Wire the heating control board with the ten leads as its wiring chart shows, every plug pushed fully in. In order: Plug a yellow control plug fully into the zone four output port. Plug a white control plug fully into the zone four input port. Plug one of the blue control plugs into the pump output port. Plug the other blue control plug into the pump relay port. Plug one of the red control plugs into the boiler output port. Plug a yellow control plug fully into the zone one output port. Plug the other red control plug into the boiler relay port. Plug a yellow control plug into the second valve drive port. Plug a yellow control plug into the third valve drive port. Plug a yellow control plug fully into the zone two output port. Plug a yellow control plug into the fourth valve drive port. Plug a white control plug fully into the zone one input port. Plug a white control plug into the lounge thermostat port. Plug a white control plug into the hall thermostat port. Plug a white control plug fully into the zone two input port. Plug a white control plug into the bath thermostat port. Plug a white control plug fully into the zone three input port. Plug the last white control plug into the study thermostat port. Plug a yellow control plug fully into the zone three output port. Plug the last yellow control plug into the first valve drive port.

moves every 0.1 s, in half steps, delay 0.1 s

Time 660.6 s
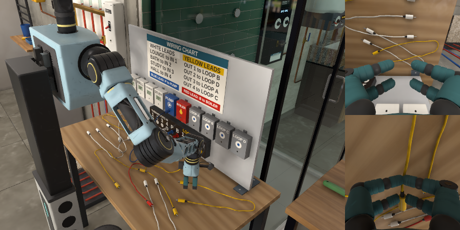C529 R521708475497600500497500400000t519495609i519506609m481511607r481488608e488619416 L418669607503600502437500578024t519520609i519480609m481480609r481520609e346585602

R487406564499408502500
R484420564499406502500
R483434563499406502500
R478454559500406503500
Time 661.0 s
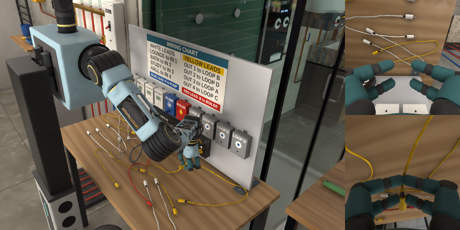C529 R519694486497600498545500411000t519495609i519506609m481511607r481488608e494615418 L418669607503600502437500578024t519520609i519480609m481480609r481520609e346585602

R478470557502406501500
R475482554502406501500
R475488554500408500500
R473492553500408500500
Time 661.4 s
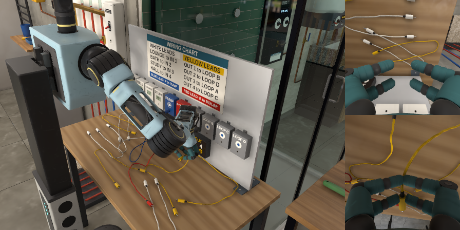C529 R516689495498600497583500445000t519495609i519506609m481511607r481488608e497616424 L418669607503600502437500578024t519520609i519480609m481480609r481520609e346584602

R473492553500408500500
R473492553502406501500e519502543
R473492553502406501500
R474492551502406501500
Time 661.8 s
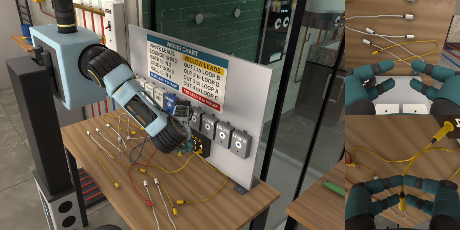C529 R512688504500600495600500493000t519495609i519506609m481511607r481488608e499618431 L418669607503600502437500578024t519520609i519480609m481480609r481520609e346584602

R474494548502408501500
R475494547501408498500
R477494545501408498500
R479492545501408498500
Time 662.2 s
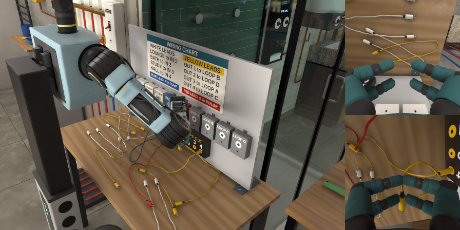C529 R508687512502600496590500543000t519496609i519506609m481511607r481488608e502618438 L418669607503600502437500578024t519520609i519480609m481480609r481520609e346585602

R479492542502406501500
R482492539502406501500
R482494539502406501500
R483494537500408500500e516486538
